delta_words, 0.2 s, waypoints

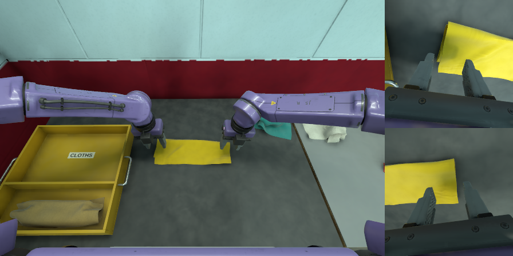R 139 575 332, -10 99 0, 99 10 -1, 48. L -135 576 338, 10 100 0, 100 -10 0, 50. Base. Head 0 54. Camera 638, 0 81 58, 100 0 0

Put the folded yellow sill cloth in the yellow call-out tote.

R left 7 down 13 away 1 open 9 L right 5 down 13 away 4 tipaway 0 open 7 B500500500 E499499
